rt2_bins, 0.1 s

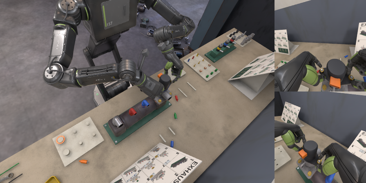R 522 -41 211, -18 40 -90, 92 39 -1, 5, tips 15 32 124, 16 61 124, 7 44 67, -10 41 60, -21 41 54. L 519 59 212, 25 -36 -90, -82 -57 0, 12, tips 15 -27 124, 15 -66 125, 6 -44 74, -10 -40 65, -22 -39 59. Base. Camera 769 -378 821, -40 35 -85, 58 81 6

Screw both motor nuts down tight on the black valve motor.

0 128 128 128 128 127 90 240 128 128 128 128 128 128 128 128 128 128 128 128 128 128 128 128 128 128 128 128 128 222 128 128 128 128 128 128 128 128 128 128 128 128 128 128 128 128 128 128
